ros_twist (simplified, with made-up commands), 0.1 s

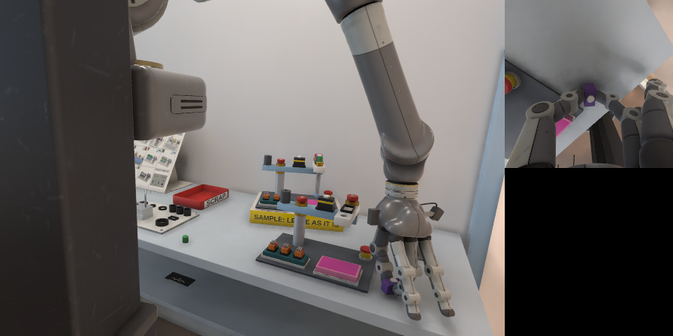R 298 -449 34, -7 -3 -100, -90 -42 8, 13, tips 0 -18 174, 30 107 171, 0 19 178, -30 101 174. Base. Camera -338 -290 385, 95 22 -21, 23 -97 4

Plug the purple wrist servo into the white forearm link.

twist: {linear: {x: 0.000, y: -0.001, z: -0.021}, angular: {x: 0.00, y: 0.00, z: 0.00}}
gripper: {position: 0.000}
thumb: {thumb_x: 0.000, thumb_y: 0.000, thumb_z: 0.000}
index: {index_x: 0.000, index_y: 0.000, index_z: 0.000}
middle: {middle_x: 0.000, middle_y: 0.000, middle_z: 0.000}
ring: {ring_x: 0.000, ring_y: 0.000, ring_z: 0.000}
cmd_vel: {linear: {x: 0.000, y: 0.000}, angular: {z: 0.00}}
